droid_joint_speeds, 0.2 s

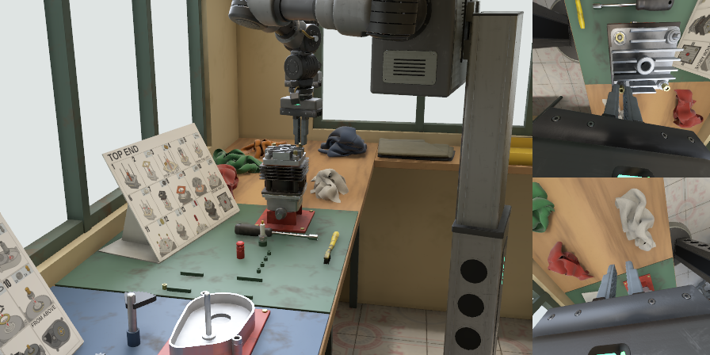R joints 102 41 -118 109 -68 3 62, 491 -310 1083, 0 0 -100, -100 -7 0, 18. L joints 94 -12 -112 98 -67 0 107, 396 -56 1040, 1 0 -100, 100 -4 1, 9. Torso joints 917. Base. Camera -261 1545 1435, 41 -87 -28, -90 -43 -1

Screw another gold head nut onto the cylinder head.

[0.02, 0.00, 0.01, 0.01, -0.01, 0.02, 0.00, 0.84, 0.22, -0.10, -0.25, 0.03, 0.31, 0.18, -1.91, 0.94, -0.009, 0.000, 0.000, 0.00]
